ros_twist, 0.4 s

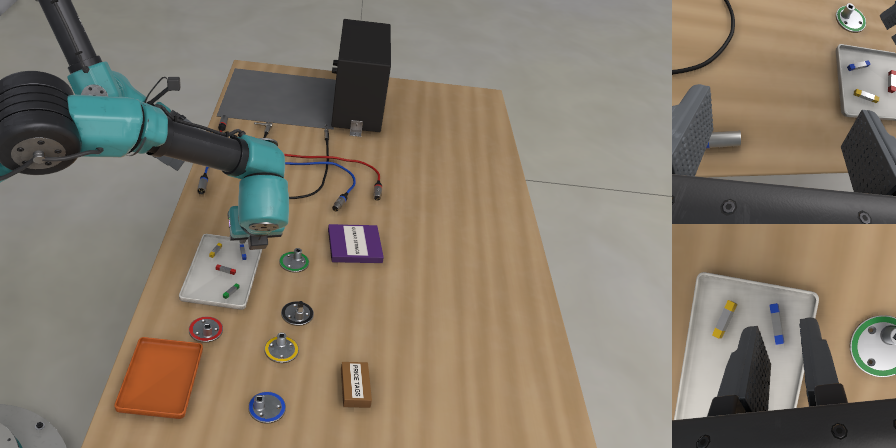R 724 -66 78, -5 60 -80, 100 8 0, 25. L 604 141 135, 80 -32 -51, -34 -94 5, 94. Camera 636 -1131 949, 18 77 -62, 98 -16 9

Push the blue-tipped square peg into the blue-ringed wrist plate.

right_twist: {linear: {x: -0.020, y: 0.026, z: -0.054}, angular: {x: 0.61, y: 0.06, z: 0.00}}
right_gripper: {position: 0.025}
left_twist: {linear: {x: 0.000, y: 0.000, z: 0.000}, angular: {x: 0.00, y: 0.00, z: 0.00}}
left_gripper: {position: 0.094}
